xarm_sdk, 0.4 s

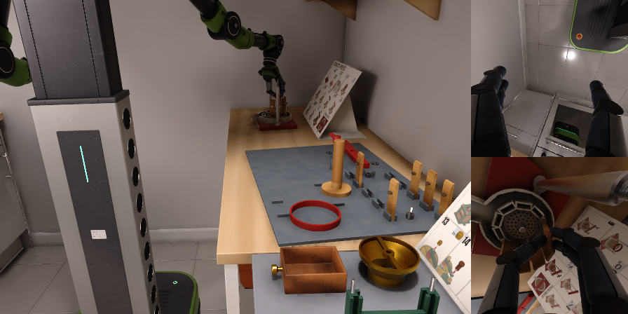R 551 -629 1009, 11 -32 -94, 63 -71 31, 3, tips 0 -12 145, 12 9 146, -12 9 146. L 191 220 970, 30 0 -95, -95 0 -30, 126, tips 0 75 145, 12 -74 147, -12 -74 147. Base. Camera -1119 -477 1339, 93 3 -36, 2 -100 -4
right.set_servo_cartesian([551.1, -629.2, 1009.1, 161.6, 7.3, 39.2])
right.set_gripper_position(23)
right.move_thumb(0.0, -11.5, 144.8)
right.move_index(11.5, 9.0, 146.4)
right.move_middle(-11.5, 8.8, 146.1)
left.set_servo_cartesian([190.8, 219.7, 969.8, -162.7, 0.2, -90.1])
left.set_gripper_position(850)
left.move_thumb(0.0, 75.1, 145.4)
left.move_index(11.5, -74.0, 146.6)
left.move_middle(-11.5, -74.0, 146.6)
base.move(0.0, 0.0, 0.0)

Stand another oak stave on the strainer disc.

right.set_servo_cartesian([550.5, -639.3, 1004.7, 161.6, 3.3, 39.7])
right.set_gripper_position(0)
right.move_thumb(0.0, -3.3, 141.7)
right.move_index(11.5, 1.7, 143.6)
right.move_middle(-11.5, 0.2, 142.3)
left.set_servo_cartesian([190.9, 219.7, 969.7, -162.6, 0.2, -90.1])
left.move_index(11.5, -74.1, 146.5)
left.move_middle(-11.5, -74.1, 146.5)
